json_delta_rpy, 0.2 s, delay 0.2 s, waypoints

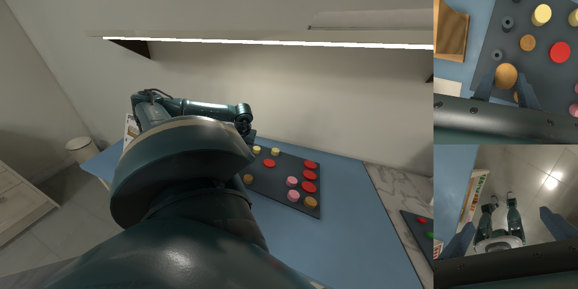R 327 -131 403, 0 0 -100, 0 -100 0, 110. L 288 554 142, 17 25 -95, 80 -60 -2, 36. Base. Head 75 39. Camera 51 83 572, 20 76 -62, 97 -25 0

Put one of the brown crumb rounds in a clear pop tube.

{"right": {"position": {"x": -0.1, "y": 0.0, "z": 0.1}}, "left": {"position": {"x": -35.5, "y": 32.8, "z": 32.0}, "rotation": {"roll": 0.6, "pitch": 0.3, "yaw": 5.5}, "grip": 0.30}, "base": {"forward": 0.1, "left": 0.1, "turn_left": 0.0}, "head": {"pan": -0.2, "tilt": 0.0}}
